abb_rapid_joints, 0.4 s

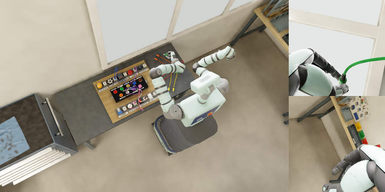R joints 68 4 65 133 -36 -122 8, 270 -521 1059, -25 -4 -97, 17 -99 0, 11, tips 13 23 104, 13 55 105, 5 37 62. L joints 117 29 -102 107 62 -102 120, 550 -31 1064, 64 30 -71, -75 43 -50, 1, tips 12 -30 104, 13 -50 105, 6 -38 52. Torso joints 243. Base. Camera -150 704 2694, 26 -22 -94, -47 -88 7
T_ROB_R: MoveAbsJ [68.4,4.5,65.3,132.5,-36.1,-121.7,8.3], vmax, fine, tool0;
T_ROB_R: g_MoveTo 10.6;
T_ROB_R: Set_thumb [13.0,22.7,104.2];
T_ROB_R: Set_index [13.1,55.3,104.9];
T_ROB_R: Set_middle [5.5,36.5,62.2];
T_ROB_L: MoveAbsJ [117.0,28.9,-101.8,107.2,62.3,-102.3,119.9], vmax, fine, tool0;
T_ROB_L: g_MoveTo 1.3;
T_ROB_L: Set_thumb [12.5,-30.0,103.7];
T_ROB_L: Set_index [13.2,-49.8,104.8];
T_ROB_L: Set_middle [5.6,-37.9,52.4];
Set_torso [243.3];
Set_base [0.0,0.0,0.0];

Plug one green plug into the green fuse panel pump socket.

T_ROB_R: MoveAbsJ [68.6,4.6,65.3,132.5,-36.1,-121.8,8.2], vmax, fine, tool0;
T_ROB_R: Set_thumb [12.7,22.9,104.0];
T_ROB_R: Set_index [12.6,55.9,104.7];
T_ROB_R: Set_middle [5.5,36.6,62.2];
T_ROB_L: MoveAbsJ [122.1,34.8,-97.0,113.4,52.8,-107.3,132.1], vmax, fine, tool0;
T_ROB_L: g_MoveTo 0.4;
T_ROB_L: Set_thumb [15.3,-49.8,94.8];
T_ROB_L: Set_index [17.2,-29.8,95.8];
T_ROB_L: Set_middle [5.6,-38.0,52.4];
Set_torso [242.1];
Set_base [0.0,0.1,0.0];
